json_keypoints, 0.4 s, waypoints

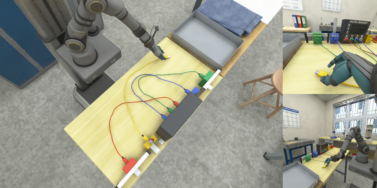R 392 340 855, 33 55 -77, 85 -52 0, 20, tips 13 17 104, 13 61 105, 5 37 62. Base. Camera 683 -201 1695, -24 29 -93, 73 68 2
{"arm": {"points": [352.4, 273.8, 946.5, 375.4, 350.2, 854.7, 409.3, 329.6, 854.6], "thumb": [13.1, 16.6, 104.4], "index": [13.0, 61.2, 105.5], "middle": [4.9, 36.6, 61.9]}, "base": [0.0, 0.0, 0.000]}

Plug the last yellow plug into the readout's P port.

{"arm": {"points": [358.6, 283.9, 926.3, 381.8, 360.5, 834.8, 415.5, 340.1, 834.7], "thumb": [13.0, 16.7, 104.4], "index": [13.0, 60.1, 105.4], "middle": [4.8, 36.7, 62.1]}, "base": [-0.1, 0.0, 0.000]}
